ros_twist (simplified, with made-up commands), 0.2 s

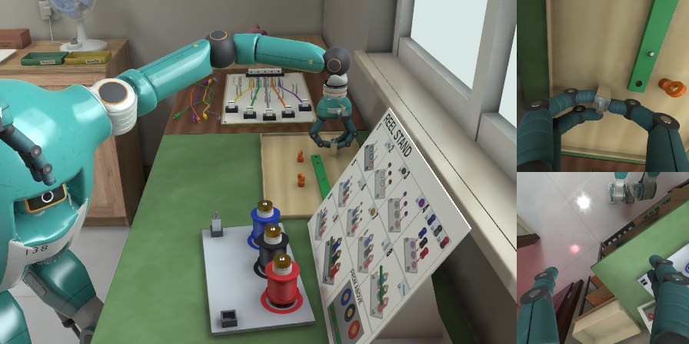R 379 -223 280, 0 0 -100, 0 100 0, 126, tips 0 -75 146, 12 74 147, -12 74 147. L 463 649 26, 0 0 -100, -75 -66 0, 8, tips 0 14 128, 12 -16 130, -12 -7 126. Base. Camera 1009 -551 628, -49 74 -46, 84 54 -2

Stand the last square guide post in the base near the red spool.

right_twist: {linear: {x: 0.000, y: 0.000, z: 0.000}, angular: {x: 0.00, y: 0.00, z: 0.00}}
right_gripper: {position: 0.126}
right_thumb: {thumb_x: 0.000, thumb_y: 0.000, thumb_z: 0.000}
right_index: {index_x: 0.000, index_y: 0.000, index_z: 0.000}
right_middle: {middle_x: 0.000, middle_y: 0.000, middle_z: 0.000}
left_twist: {linear: {x: 0.000, y: 0.000, z: 0.000}, angular: {x: 0.00, y: 0.00, z: 0.00}}
left_gripper: {position: 0.000}
left_thumb: {thumb_x: 0.000, thumb_y: -0.008, thumb_z: 0.004}
left_index: {index_x: 0.000, index_y: 0.019, index_z: -0.001}
left_middle: {middle_x: 0.000, middle_y: 0.010, middle_z: 0.005}
cmd_vel: {linear: {x: 0.000, y: 0.000}, angular: {z: 0.00}}
